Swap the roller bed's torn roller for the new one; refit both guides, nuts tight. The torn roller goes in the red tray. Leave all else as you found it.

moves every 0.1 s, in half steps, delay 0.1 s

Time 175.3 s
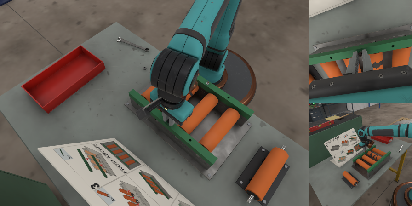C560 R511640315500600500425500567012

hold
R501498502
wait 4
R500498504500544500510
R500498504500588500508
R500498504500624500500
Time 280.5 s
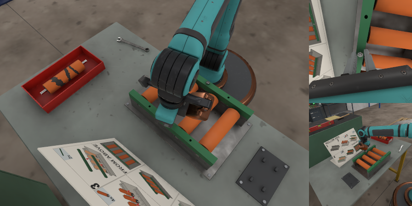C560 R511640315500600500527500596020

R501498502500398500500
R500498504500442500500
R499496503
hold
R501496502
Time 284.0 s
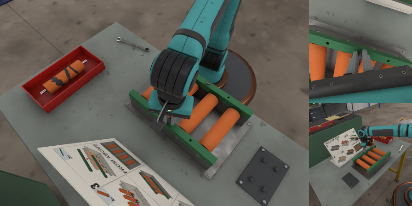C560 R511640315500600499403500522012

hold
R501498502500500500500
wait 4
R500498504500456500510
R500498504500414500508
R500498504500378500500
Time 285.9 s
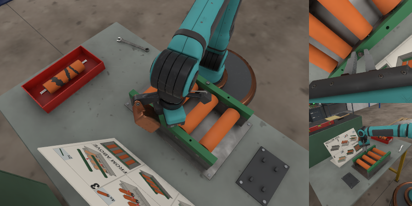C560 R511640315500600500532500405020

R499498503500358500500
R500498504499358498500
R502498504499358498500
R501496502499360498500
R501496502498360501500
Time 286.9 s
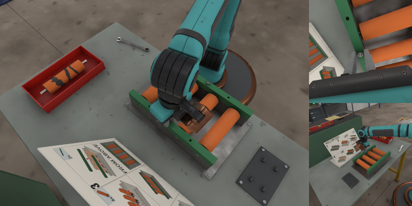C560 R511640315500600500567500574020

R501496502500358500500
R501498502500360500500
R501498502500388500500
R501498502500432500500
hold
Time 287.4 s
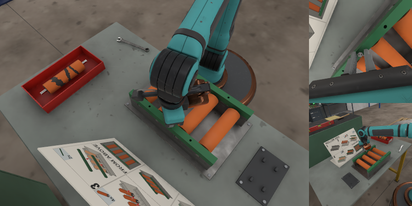C560 R511640315500600499477501597020

hold
hold
R500496504500508500480
R500496504500548500500
R500498504500592500500
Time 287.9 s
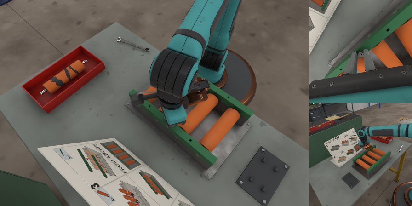C560 R511640315500600500473500596013

R500498504500626500500
R500498504500638500500
R502498504500642500500
R502498504500642500500
R500498504500642500500
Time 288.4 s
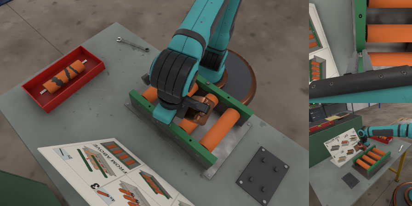C560 R511640315500600500559500581012

R500498504500642500500
R500498504500642500500
R500498504500642500500
R500498504500642500500
R500498504500642500500
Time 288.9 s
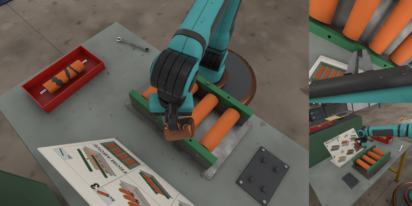C560 R511640315500600500600500490012

R500498504500644500500
R500498504500644500500
R500498504500642500500
R500498504500642500500
R500498504500642500500
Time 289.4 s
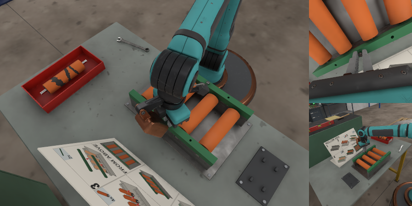C560 R511640315500600500542500409012

R500498504500642500500
R500498504500642500500
R500498504500642500500
R500498504500642500500
R500498504500642500500
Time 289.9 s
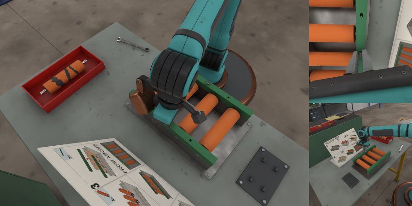C560 R511640315500600499443499418012

R500498504500642500500
R500498504500644500500
R500498504502640499500
R500498504502606499500
R500498504499560498500
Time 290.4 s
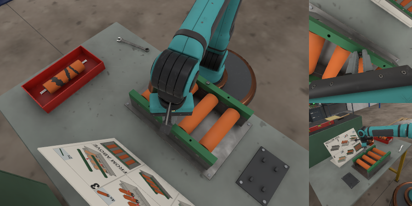C560 R511640315499600500400499507012

hold
hold
hold
R501498502
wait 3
R499498503500492500510
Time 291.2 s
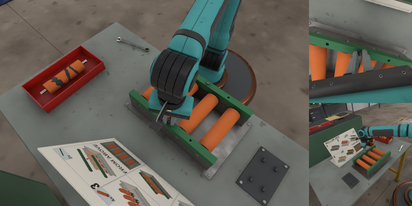C560 R511640315500600499403500523012

R500498504500454500508
R500498504500410500500
R502496504500376500500
R502496504501362502500
R501496502501360502500
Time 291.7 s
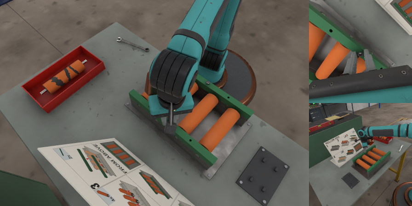C560 R511640315500600500404500472020

R501498502501358502500
R499496503500358500500
R500498504500358500500
R500496504500360500500
R502498504500360500500
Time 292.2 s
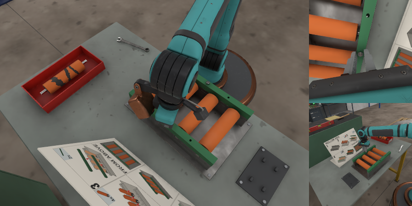C560 R511640315500600500476500403020

R501496502500360500500
R501498502500360500500
R501496502499360498500
R502498504499358498500
R499496503499358498500
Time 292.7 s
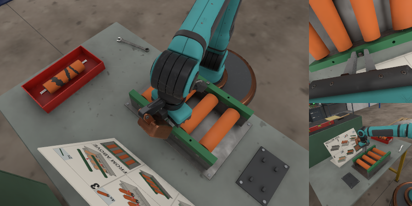C560 R511640315500600500571500429020

R499498503498358501500
R499496503498360501500
R502498504500360500500
R502496504500360500500
R501498502500360500500
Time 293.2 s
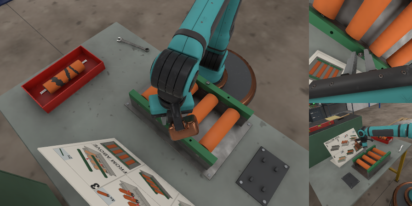C560 R511640315500600500597500525020

R501498502500358500500
R499498503500358500500
R501498502500358500500
R499496503500360500500
R501496502500362500500
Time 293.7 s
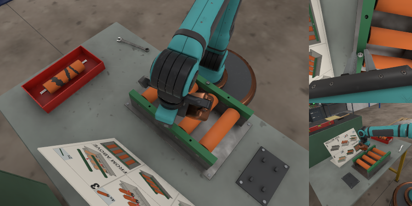C560 R511640315500600499527501596020

R501496502500398500500
R501498502502442499500
hold
hold
hold
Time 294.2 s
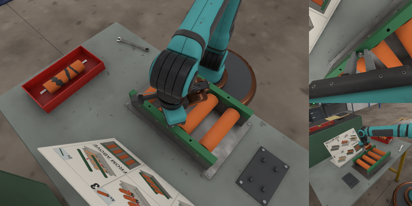C560 R511640315500600500471500596020

R502496504498546501480
R502496504498592501500
R500498504500630500500
R500498504500640500500
R500498504500642500500
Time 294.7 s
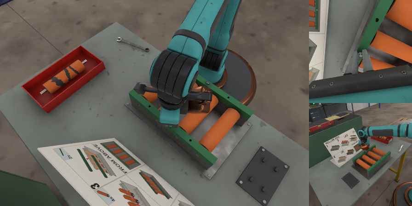C560 R511640315500600500522500598012

R500498504500642500500
R502498504500642500500
R502496504500642500500
R502496504500642500500
R500496504500642500500
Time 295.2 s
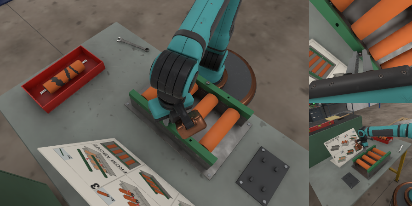C560 R511640315500600500595500531012

R500496504500642500500
R500496504500642500500
R500496504500640500500
R500496504500640500500
R500498504500640500500
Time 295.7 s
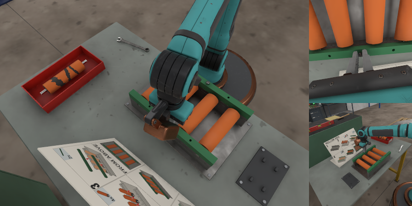C560 R511640315500600500575500433012

R500498504501642502500
R500498504501642502500
R500498504500642500500
R500498504500640500500
R500498504500640500500
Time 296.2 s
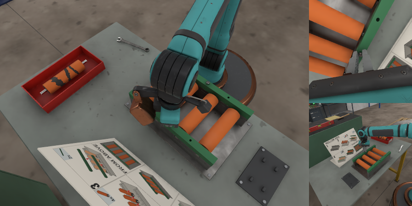C560 R511641315500600499480499402012

R500498504502640499500
R500496504502642499500
R500496504502642499500
R500496504502642499500
R500496504502638499500
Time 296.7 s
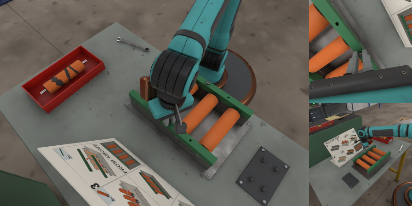C560 R511641315500600499405500468012

R500496504500602500500
R500496504500558500500
hold
hold
hold
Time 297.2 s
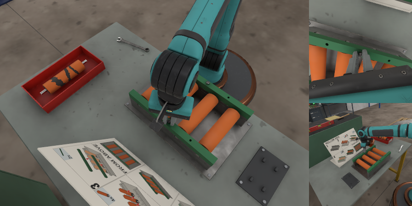C560 R511641315500600500403500523012

R501498502500500500500
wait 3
R499498503500492500510
R500496504500456500508
R500496504500416500500
R502496504500382500500
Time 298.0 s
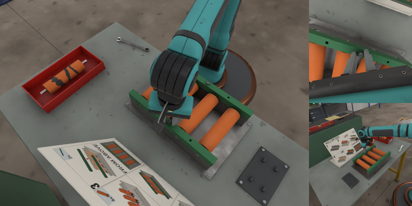C560 R511641315500600500401500511020

R502498504500366500500
R501498502500360500500
R499498503500358500500
R499496503500358500500
R502496504500358500500
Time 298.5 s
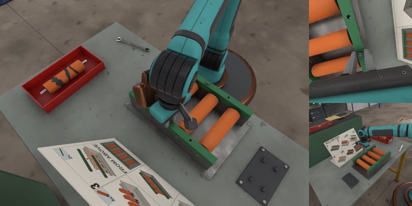C560 R511641315500600500436500424020

R502496504498358501500
R502498504498358501500
R499498503498358501500
R499498503500358500500
R501496502500358500500
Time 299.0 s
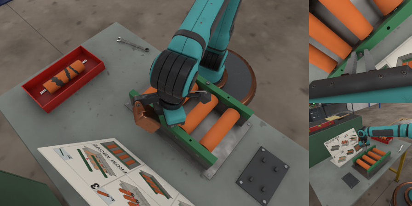C560 R511641315500600500534500406020

R501496502500358500500
R502496504500358500500
R499498503500358500500
R499498503500358500500
R501498502499358498500
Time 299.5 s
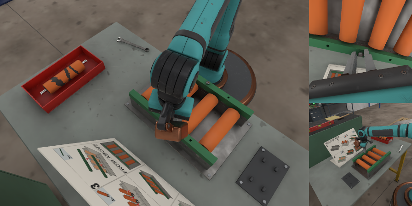C560 R511641315500600500598500482020

R502496504499358498500
R502496504500360500500
R499496503500396500500
R501498502500442500500
hold
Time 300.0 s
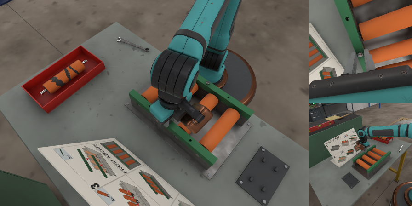C560 R511640315500600500572500570020

R501498502500496500500
hold
hold
R499498503500546500480
R500498504500592500500
R502498504500628500500
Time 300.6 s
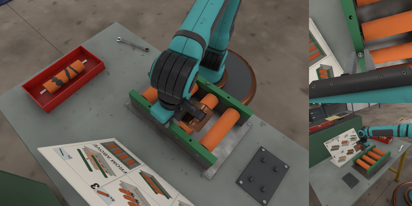C560 R511641315500600500572500570013

R502498504498636501500
R501498502498638501500
R501498502498638501500
R499498503500638500500
R499498503500638500500
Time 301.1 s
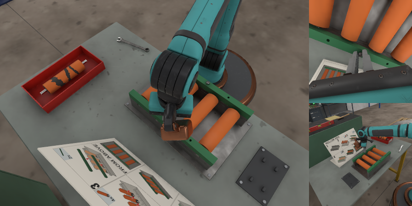C560 R511641315500600500598500480012

R499498503500638500500
R499498503500638500500
R499498503500638500500
R499498503500640500500
R499498503500640500500
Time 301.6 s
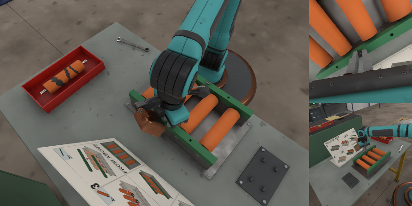C560 R511641315500600500534500406012

R500498504501638502500
R500496504501638502500
R500498504501638502500
R500498504500638500500
R500498504500638500500
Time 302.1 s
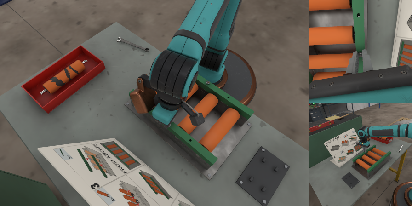C560 R511641315500600500438500422012

R500496504500638500500
R500496504502632499500
R500496504502594499500
hold
hold
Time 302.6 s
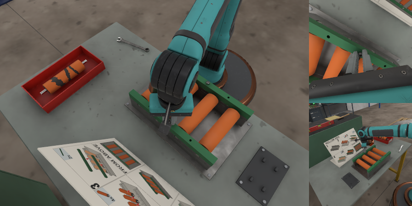C560 R511641315500600500400500505012

R500496504500504500500
hold
hold
R501498502500500500500
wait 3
R499498503500500500514
hold
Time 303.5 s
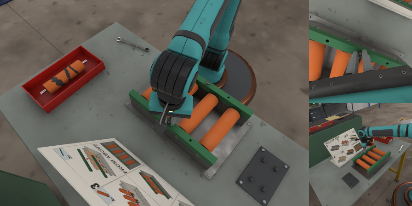C560 R511641315500600500401500512012

hold
R502496504
R502494504
R497474512500488500500
R492448524500468500500
